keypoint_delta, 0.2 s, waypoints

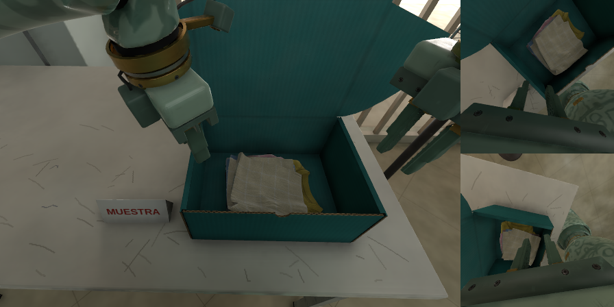R 220 213 179, -8 100 -3, 41 0 -91, 28. L -52 224 206, 13 99 9, 56 0 -83, 33. Base. Head 0 50. Camera 415, 0 77 64, 100 0 0

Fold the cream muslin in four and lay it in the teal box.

L513505504504499511492499502 B500500500 E500499
